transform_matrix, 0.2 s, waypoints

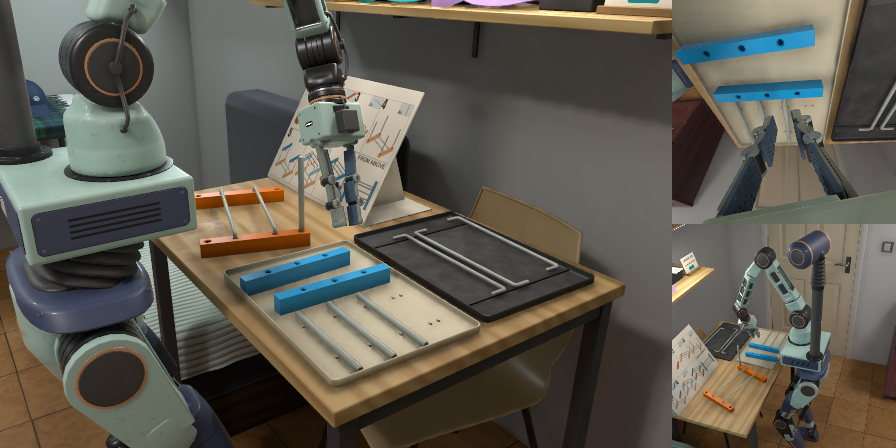R 359 -101 135, -9 -43 -90, 98 10 -15, 24. Base. Camera -189 -873 498, 52 77 -37, 83 -56 0
matrix: -0.150 0.984 -0.095 0.359 0.899 0.096 -0.427 -0.101 -0.411 -0.150 -0.899 0.135; gripper: 0.024
base: 0.000 0.000 0.000

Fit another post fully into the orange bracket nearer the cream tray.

matrix: -0.087 0.995 -0.054 0.352 0.815 0.040 -0.578 -0.146 -0.573 -0.095 -0.814 0.110
